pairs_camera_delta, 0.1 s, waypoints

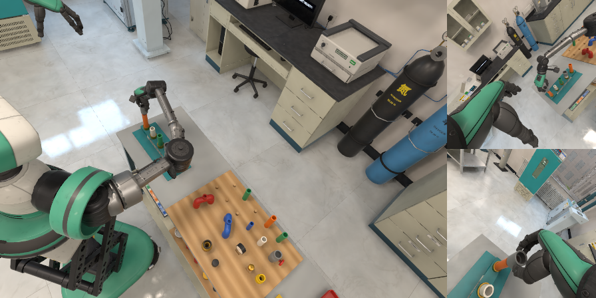R -382 -203 1182, -15 56 82, -69 -65 31, 27, tips 15 25 124, 23 67 125, 6 66 125, -10 43 56, -22 42 51. L -551 -395 836, -15 56 82, -91 24 -33, 96, tips 15 12 123, 21 -106 124, 4 -106 125, -13 -107 122, -28 -104 102. Base. Camera 1111, 15 -56 -82

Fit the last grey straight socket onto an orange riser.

R: position x=-1 y=+1 z=+4 rotation rx=+0.3 ry=-0.1 rz=+0.1 grip=-15 thumb thumb_x=+1 thumb_y=+11 thumb_z=-2 index index_x=-1 index_y=-6 index_z=-2 middle middle_x=+0 middle_y=-5 middle_z=-2 ring ring_x=+0 ring_y=+0 ring_z=+0 little little_x=+0 little_y=+0 little_z=+0 | L: position x=+1 y=+1 z=-1 rotation rx=+0.3 ry=+0.1 rz=-0.3 | base forward=+0 left=+0 turn_left=+0.0
